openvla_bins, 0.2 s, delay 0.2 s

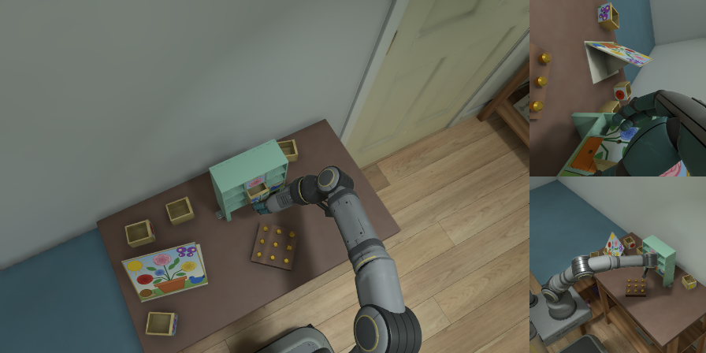R 15 60 1002, -25 -6 97, -88 42 -20, 62, tips 13 2 105, 20 77 105, 5 77 106. Base. Camera 1098, 2 -41 -91

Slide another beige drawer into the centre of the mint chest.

125 122 131 128 128 128 198 128 128 128 128 128 128 128 128 128 128 128 128
